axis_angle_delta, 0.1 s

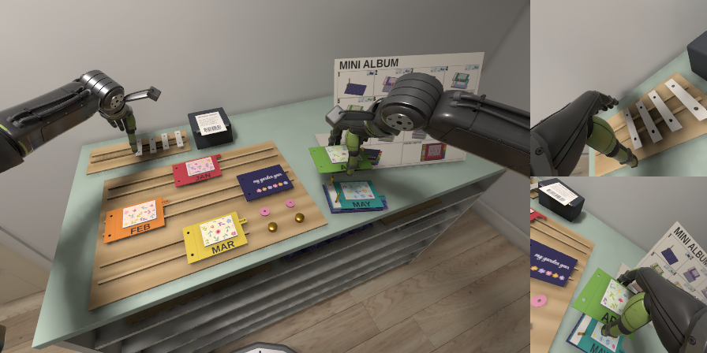R 538 -132 918, 2 0 -100, 97 23 2, 86, tips 15 -2 125, 24 98 126, 6 98 125, -10 42 56, -22 42 51. L 636 467 857, -3 10 -99, -86 -52 -2, 96, tips 15 12 123, 21 -105 125, 4 -106 125, -12 -107 122, -27 -101 104. Base. Head 6 46. Camera 103 9 1279, 69 7 -72, 10 -100 0

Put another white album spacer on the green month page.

right position: -1.1 -4.7 -0.8; rotation: -0.03 0.21 -0.98 2.6; gripper: 7.1; thumb: 0.0 1.1 0.1; index: 0.0 -0.7 0.1; middle: 0.0 -0.5 0.0; ring: -0.1 0.0 0.1; little: 0.0 0.0 0.0
left position: 0.0 0.0 -0.1; rotation: 0.35 0.92 0.16 0.1; thumb: 0.0 0.1 -0.1; index: 0.0 -0.2 -0.1; middle: 0.0 0.0 0.0; ring: 0.0 0.1 0.0; little: -0.1 -0.3 -0.2
base: 0.0 0.0 0.0
